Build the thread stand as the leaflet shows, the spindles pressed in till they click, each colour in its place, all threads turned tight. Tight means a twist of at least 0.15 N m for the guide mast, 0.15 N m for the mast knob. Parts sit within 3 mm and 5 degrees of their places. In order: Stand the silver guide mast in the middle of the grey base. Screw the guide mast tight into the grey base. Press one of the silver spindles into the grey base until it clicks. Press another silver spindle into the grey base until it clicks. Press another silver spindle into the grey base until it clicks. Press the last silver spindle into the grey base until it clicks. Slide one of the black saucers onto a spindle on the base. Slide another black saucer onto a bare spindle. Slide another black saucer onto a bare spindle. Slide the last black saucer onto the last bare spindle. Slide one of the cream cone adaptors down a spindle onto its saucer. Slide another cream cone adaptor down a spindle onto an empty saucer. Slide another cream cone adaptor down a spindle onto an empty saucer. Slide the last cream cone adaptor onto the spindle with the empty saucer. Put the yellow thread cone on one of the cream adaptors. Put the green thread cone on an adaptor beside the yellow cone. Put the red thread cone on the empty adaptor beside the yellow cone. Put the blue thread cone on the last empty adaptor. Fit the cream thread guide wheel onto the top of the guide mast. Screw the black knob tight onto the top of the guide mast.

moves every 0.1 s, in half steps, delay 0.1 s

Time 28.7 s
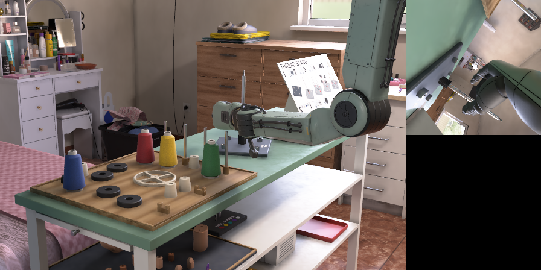C514 R526584648542506591409505542063t519502651i526614652m507554613r487549579e581554519

Ri494511497m501500479
Rm501500491
hold
hold
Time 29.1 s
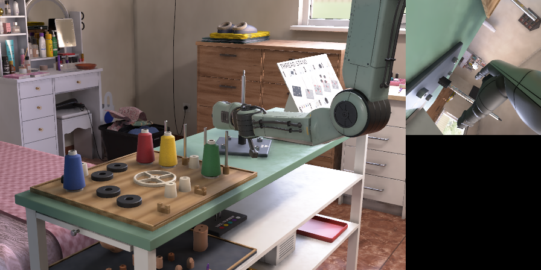C514 R526584648542506591409505542082t520487647i520625648m508552590r487549579e581554519

Rm500500499
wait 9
R496472494502500508500t500506501i500492502
R496442490502500518500t500510501i500489502
R496424486502500524500t500512501i500487501
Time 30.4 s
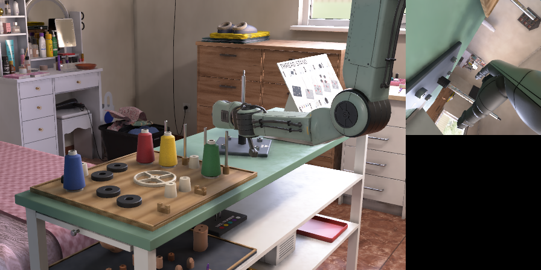C514 R525580648542507591409500542077t520491648i520621649m508552590r487549579e582554517

R496412486502498528500t500511500i500489500
R498400488500498532500t499511500i499490500
R502396490500500534500t499511500i499490500
R508402496500504536500t500511500i500489500
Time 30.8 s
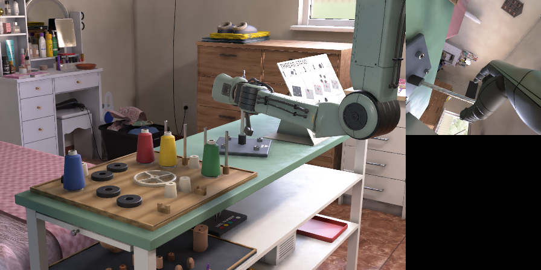C514 R525560645538516591411479541054t519505649i519606650m508552590r487549579e585554513

R516408504496506536500t500511500i500489500
R526424516494506534500t500510500i500489500
R534442526490508534500t500510500i500489500
R538462531486510532500t500509500i500489500
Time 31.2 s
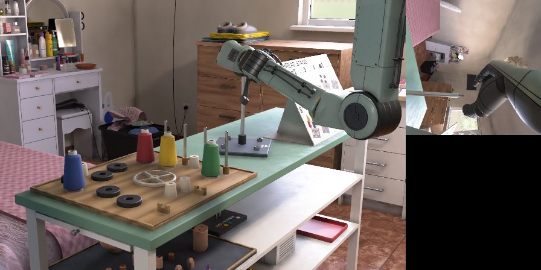C514 R529542646536530589422458546034t519518649i519592650m508552590r487549579e584554515

R541482537484510530500t500509500i500494500
R539498541482510528500t500509500i501494500
R537512542478508528500t501500500
R531524540476506528500t501504499i501490498m500500498r500500498
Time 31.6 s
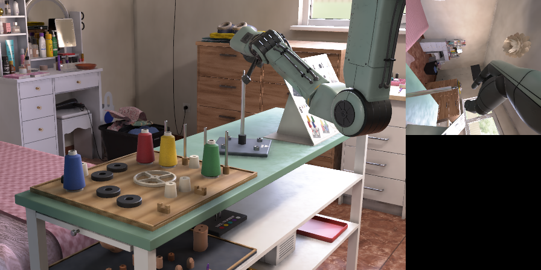C514 R537540654532550581437448557019t519529649i520583650m508552590r487549579e580553522

R529532538476506526500t500501500i500498500m499500500r500499500
R524536532474504526500t500501500i500499500r500500501
R520540528472504526500t500505499i500496499m500500499r500500499
R518544526472502524500t500501500i500501500m500500501r500500501
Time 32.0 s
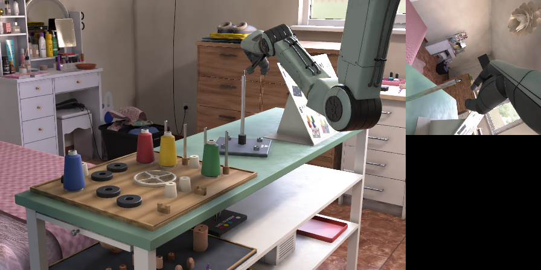C514 R544550663521573565452449571015t520531648i521578650m507552589r487548579e579553530

R516544522474502524500t500501500i499500500m500500501
R512544518474502524500t500505499i500496499m500500499r500500499
R510546512472500524500t500501500i500502500m500501500r499500500
R508546508472498524500r499500500
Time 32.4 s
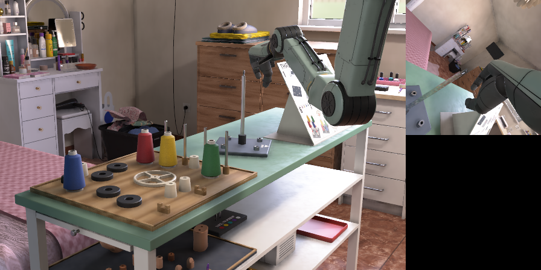C514 R546561666506587548461457582010t520535648i521575649m508552588r487548579e579551536

R506546504472498524500m500500501r500500501
R504546500472496524500
R502546498472496524500
R502546496472496524500
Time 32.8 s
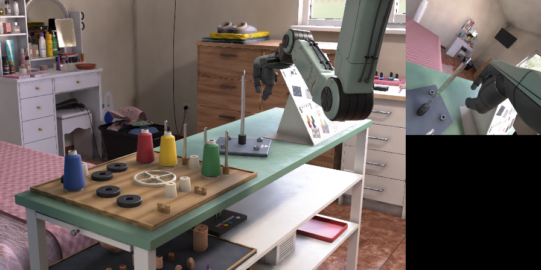C514 R546572665487595528466469589014t520533648i521579650m508553589r487548580e580550542

R502546496472496524500
R500546494472496524500
R498546492472496524500
R498548492470496522500
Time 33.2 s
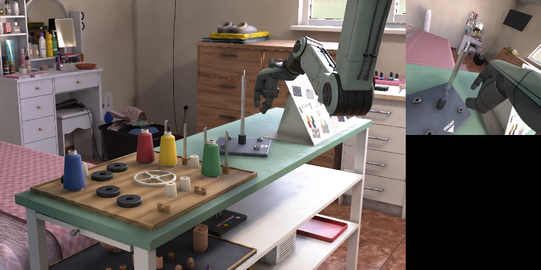C514 R545581663471595510468480593014t520533648i521579650m508553589r487548580e582548548

R496548494470498522500
R490550494472498522500
R488550494476498520500
R482540494484498512500
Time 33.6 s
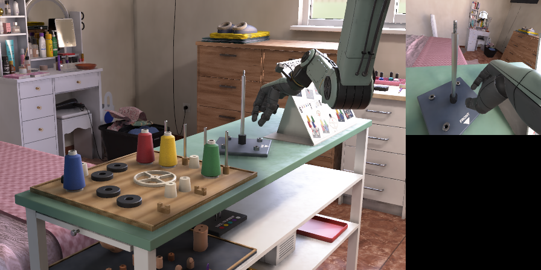C514 R543592661454588488467496594014t520533648i521579650m508553589r487548580e584545555

R480526494492500506500
R486514496496500502500
hold
hold
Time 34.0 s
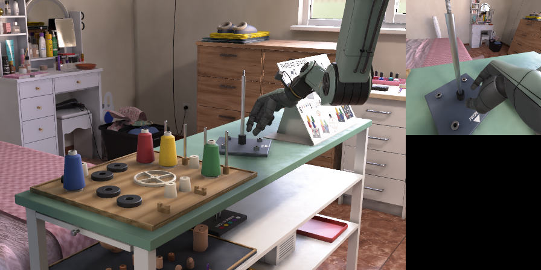C514 R539597660450585482467500594014t520533648i521579650m508553589r487548580e583545557

hold
R496512498
R490524496
R490528494
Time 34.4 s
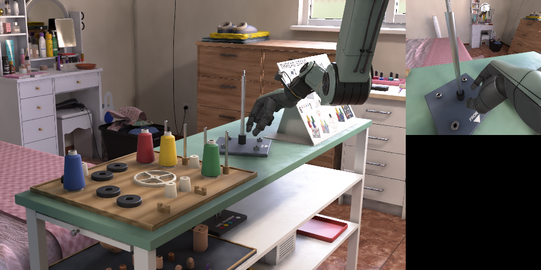C514 R539599660451585482467500594014t520533648i521579650m508553589r487548580e583545557

R490524498
R486516514
R480504526
R478500512
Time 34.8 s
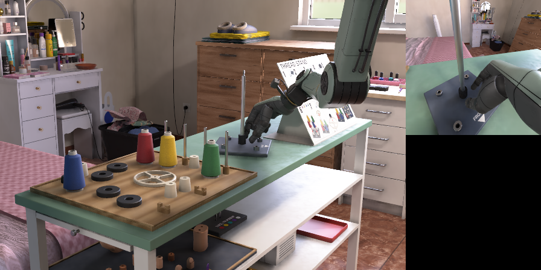C514 R535604662450585482467500594014t520533648i521579650m508552589r487548580e582543560

R476500490
R476500482
R470502482t504499501
R464504490t506501501
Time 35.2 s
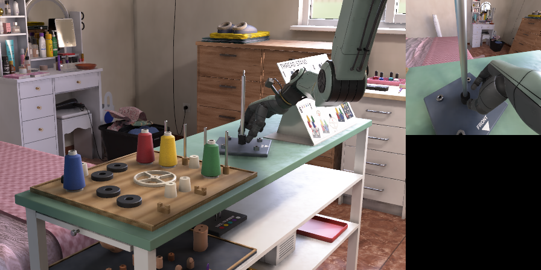C514 R532603660451585482467500594016t514530648i521579650m508552589r487548580e580544558

R464504492t509504501
R488502472t508509500
R513498448t505510499
R526498464t500504499
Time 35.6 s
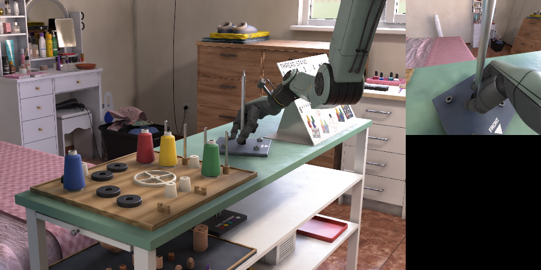C514 R527604655451585482467501594015t522532649i521579650m508552589r487548580e580547551

R526498498t498500499
R528502514t497498500i499497500
R534502514i499494499
R536500504i499492499
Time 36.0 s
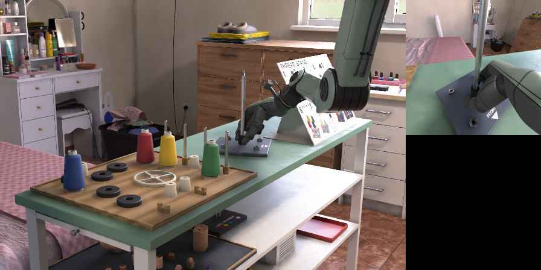C514 R533604655451585483467500594017t520533649i520585651m508552589r487548580e582547552

R532498502i500491499
R506500528i501492499
R479502558i500498500
R473502540i500502500
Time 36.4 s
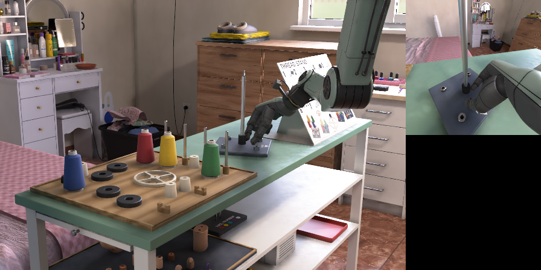C514 R536603659450585483467500594013t520532649i521577650m508552589r487548580e582543559

R476502502
R476498482
R472498480
R464502488t507501500
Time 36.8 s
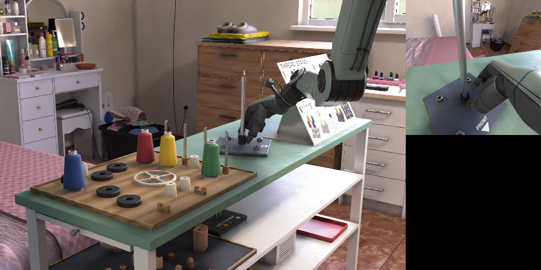C514 R532603661451585482467500594016t513531648i521579650m508552589r487548580e580544559

R462504493t510504500
R486502470t510509499
R513498448t506510499
R528498466t500503500
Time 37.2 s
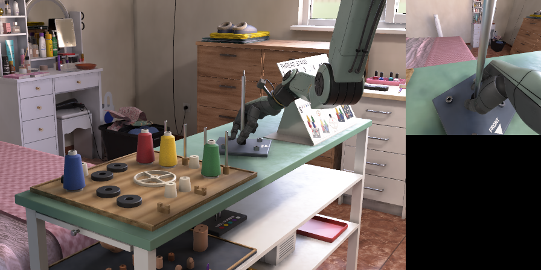C514 R527604655451585482467501594014t522533649i521579650m508552589r487548580e580547551

R526498498t497499500
R528500514
R534502514i499494499
R536500504t499499500i499492498
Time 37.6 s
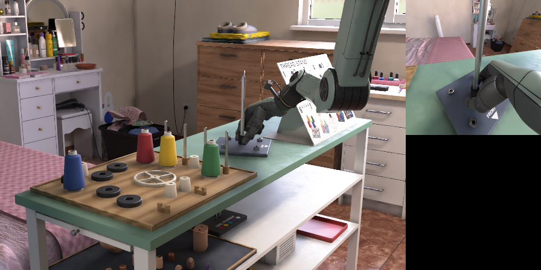C514 R532603654451585483467500594017t520533648i521585651m508552589r487548580e582547552

R530498500i500492498
R504500528i500493498
R479502558i500499500
R473502540i500502501
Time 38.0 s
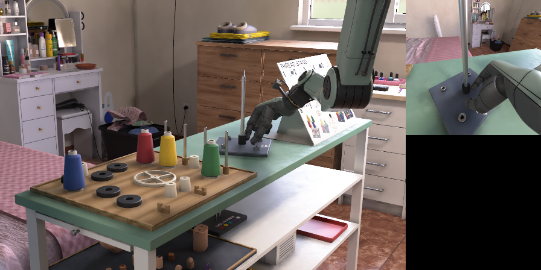C514 R536603659450585483467500594013t520532648i521577649m508552589r487548580e582543559

R476502502
R478498482
R472500478
R464502488t507501501
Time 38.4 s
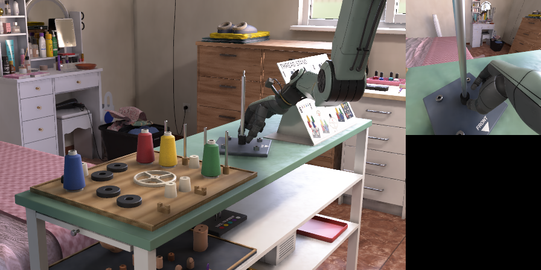C514 R532603660451585482467500594016t513531648i521580650m508552589r487548580e580544559

R464504494t509504501
R488502472t509509500
R513498448t505510499
R526496464t500504499
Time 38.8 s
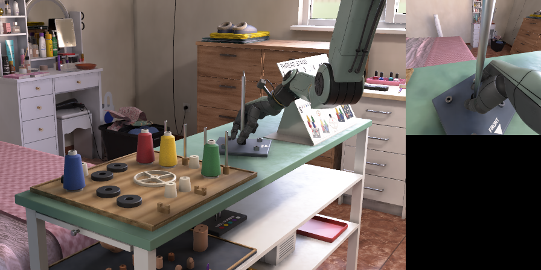C514 R527604655451585482467501594014t522532649i521580650m508552589r487548580e580547551

R526498496t497500500
R526502514t497498500
R534500514t498498500i499494499
R538500503i499492499
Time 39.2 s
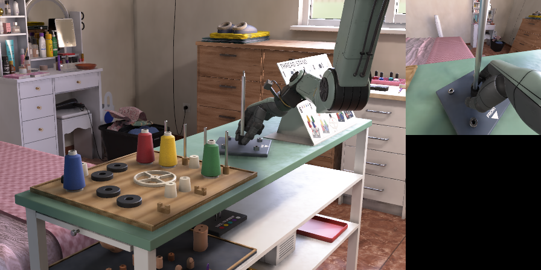C514 R532603654451585483467500594016t520533649i521585651m508552589r487548580e582547552

R534500496i499491498
R516498492i500492498
R502500498i500498499
Ri500502500
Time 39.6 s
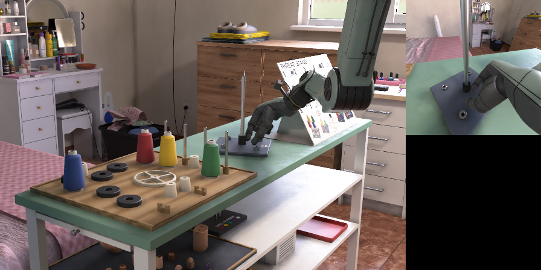C514 R538603654450585483467500594013t520533649i521577649m508552589r487548580e583547551

Ri499504501
R498498506
R488498534
R477502558
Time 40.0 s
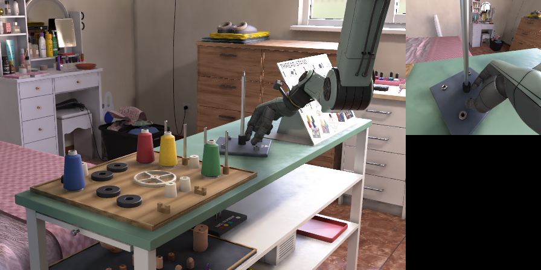C514 R537603655450585483467500594014t520533649i520580650m508552589r487548580e583545555

R473502538
R476500500
R476498482
R470502480
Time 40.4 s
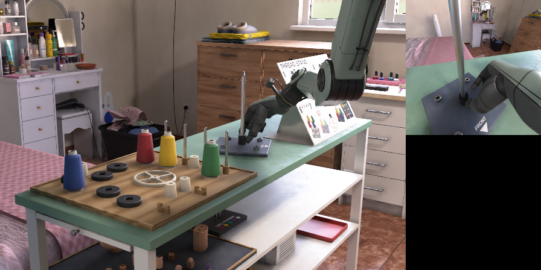C514 R533603662451585482467501594015t515532648i520580650m508552589r487548580e581543559

R464504488t507501501
R464504490t510504500
R486502470t510509499
R513498448t506510499
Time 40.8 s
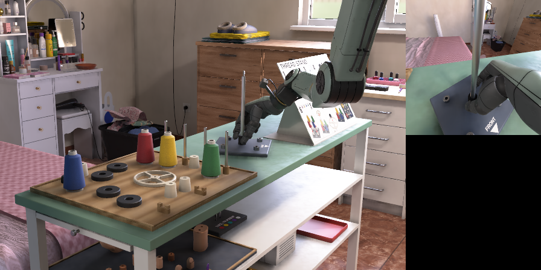C514 R527603658451585482467500594019t520528649i520580650m508552589r487548580e579545555

R526498464t500503500
R526498498t497500500
R528502514t496498500i500496499
R534502514i500493499
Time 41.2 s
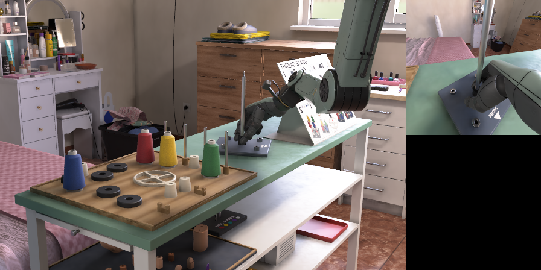C514 R531603653451585483467500594016t521534649i520586651m508552589r487548580e581547552

R536500504i500491498
R530498500i501491498
R502500528i501493499
R479502558i500500501
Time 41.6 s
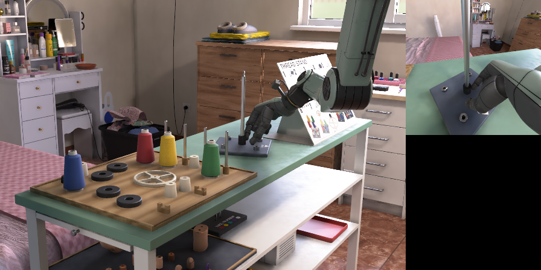C514 R537603655450585483467500594013t519532649i521577649m508552589r487548580e583545555

R473502540i499503501
R476502500
R478498480
R472500478t504501500
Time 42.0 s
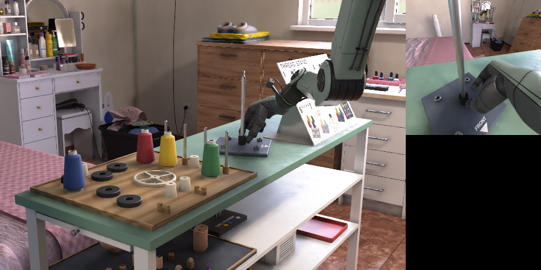C514 R532603661451585482467500594015t514532648i520579650m508552589r487548580e581544559

R464502488t507501501
R464504494t510504500
R488502474t509508500
R513498448t505509499
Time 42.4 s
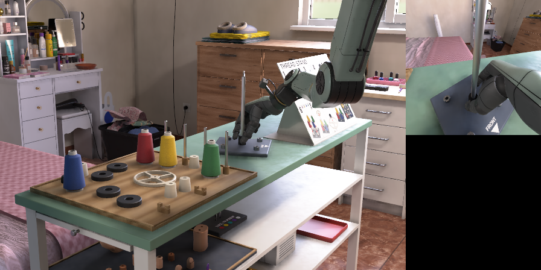C514 R527604658451585482467500594018t520529649i520579650m508552589r487548580e579545555

R526496464t500503500
R526498498t497500500
R528502514t497499500
R534500514i500493499
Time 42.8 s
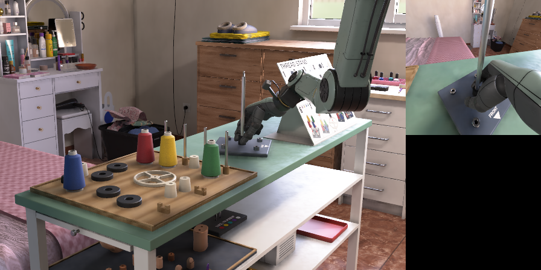C514 R531603653451585483467500594016t521534649i520585651m508552589r487548580e581547552

R536500504t499499500i500492498
R530498500i501491498
R504500528i501493498
R479502558i500499500
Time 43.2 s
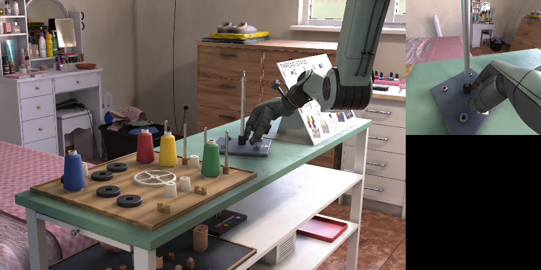C514 R537603655450585483467500594013t520533649i521578649m508552589r487548580e583545555

R473502540i500502501
R476502500i500503501
R476498482
R472500480i499501500
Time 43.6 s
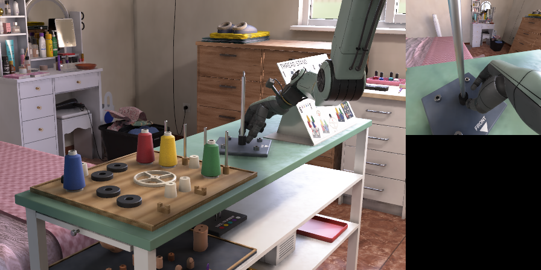C514 R532603661451585482467501594015t514532648i521579650m508552589r487548580e581544559

R464502488t507501500
R464504492t510504500
R486502472t510508499
R513498448t506509499
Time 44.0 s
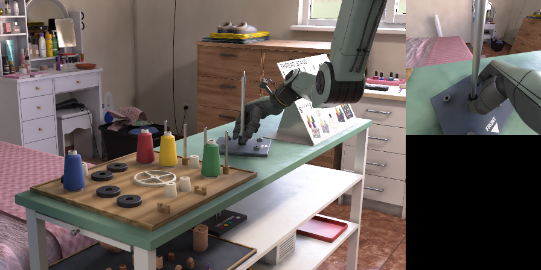C514 R527604658451585482467500594018t520528649i520580650m508552589r487548580e579545555

R526496464t500503499
R526498498t497500500
R528502514t496499500i500496499
R534500514i500493499
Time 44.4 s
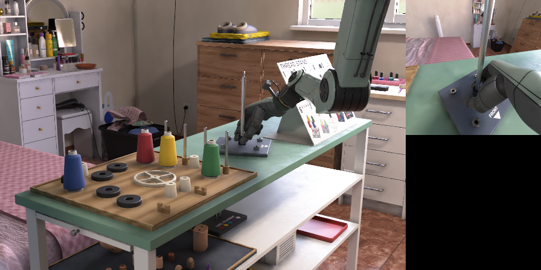C514 R531603653451585483467500594016t521534648i520586651m508552589r487548580e581547551

R536500504t499499500i500492498
R532498496i501491498
R518498492i501492498
R504500498i500497500
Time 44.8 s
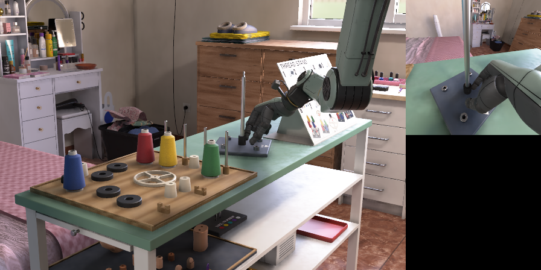C514 R538603654450585483467500594013t520533648i521577649m508552589r487548580e583547551

Ri500502501
hold
R498500506i500504501
R486500534
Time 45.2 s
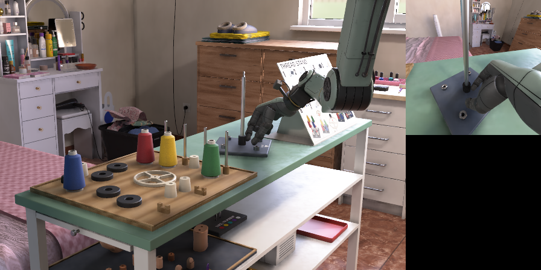C514 R538604654451585482467500594014t520533648i521578650m508552589r487548580e583547552

R475500560i499501500
R475500538
R476502498
R476500480
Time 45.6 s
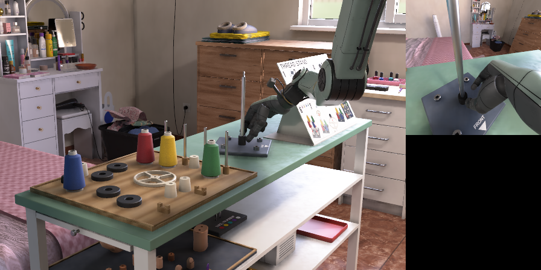C514 R533604662451585482467501594015t518532648i520579650m508552589r487548580e581543560

R470500480
R464504488t507500501
R464506492t510503501
R486502470t510509500
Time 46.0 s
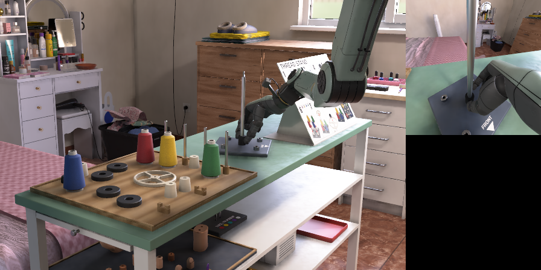C514 R528603659451585482467501594022t516525649i520579650m508552589r487548580e579544558

R511498448t506510499
R526498464t500504500
R526498498t497500500
R528502514
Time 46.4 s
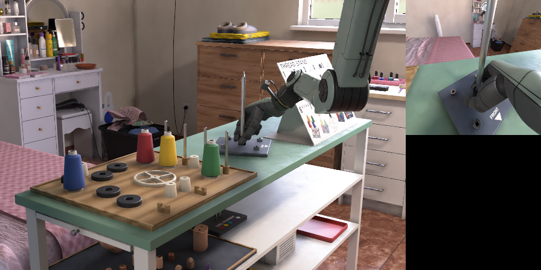C514 R530603652451585483467500594015t522534649i520585651m508552589r487548580e581547551

R534502514t498498500i500494499
R536500504i500492499
R530498500i500492499
R502500522i500493499
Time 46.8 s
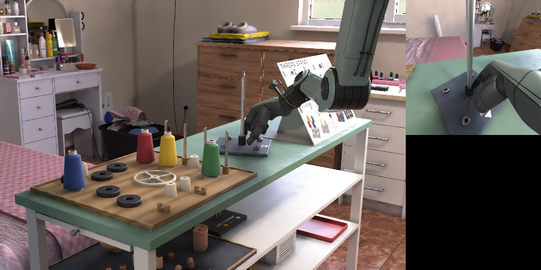C514 R537603655450585483467500594015t520532649i520580650m508552589r487548580e583547552

R479502550i500499500
R472502534i500502500
R478502500
R478498484
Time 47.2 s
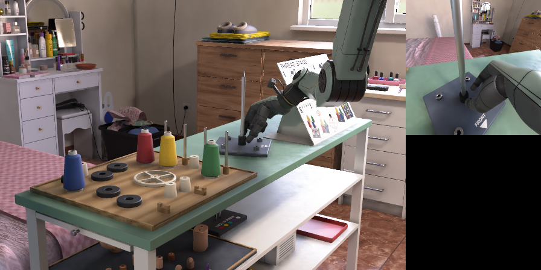C514 R533604661451585482467501594016t517530649i521578650m508552589r487548580e581544559

R474498484t503503500
R470500492t504504499
R472502496t505506499
R490500478t505507499
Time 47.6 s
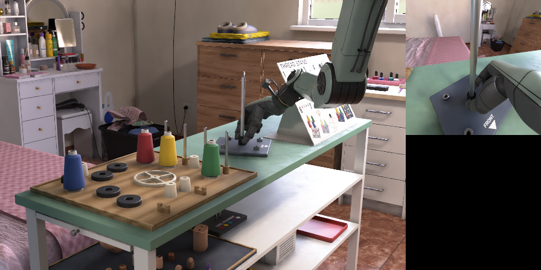C514 R528604658451585482467501594019t518528649i521579650m508552589r487548580e579545557

R511496460t503507499
R522496472t500502500
R522498500t499499500
R524502512t498498500
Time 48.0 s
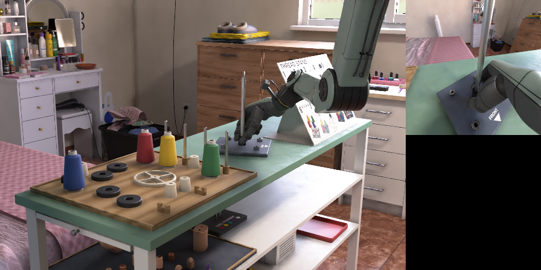C514 R530603653451585483467500594014t521535648i521583651m508552589r487548580e581547552

R528502512
R530502504i500495499
R526498502i500494498
R506500522
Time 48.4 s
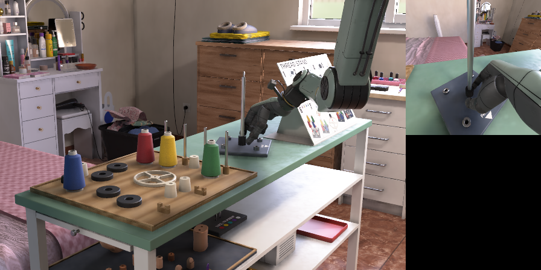C514 R536604655450585483467500594015t520533648i520581650m508552589r487548580e583546553

R485502546
R478502530i500501501
R480500498
R478498484i500502501
